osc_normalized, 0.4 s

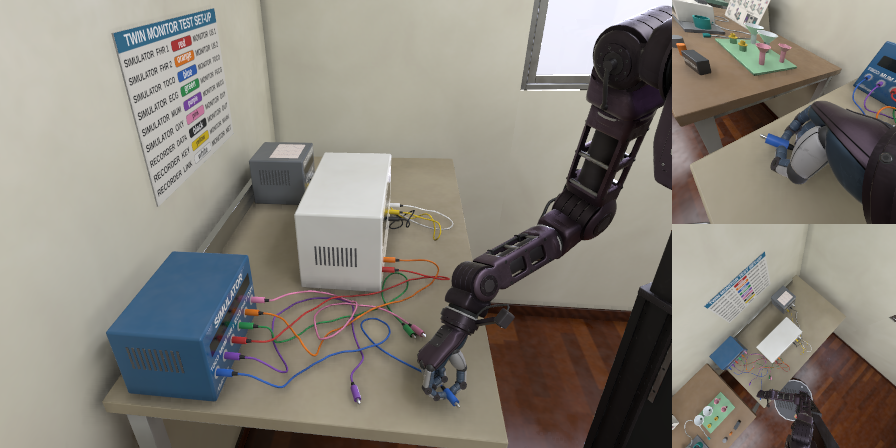R 372 -117 26, 1 43 -90, 100 -3 0, 2, tips 15 28 90, 16 47 91, 6 38 53, -8 34 48, -18 34 43. Base. Camera 716 310 666, -31 -81 -49, -93 37 -4

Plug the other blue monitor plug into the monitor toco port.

[-0.338, 0.271, 0.030, -0.005, -0.004, 0.155, 1.00, -0.006, -0.049, 0.032, -0.006, 0.048, 0.037, 0.000, 0.000, 0.000, 0.002, 0.004, -0.006, 0.000, 0.000, 0.000, 0.000, 0.000, 0.000]
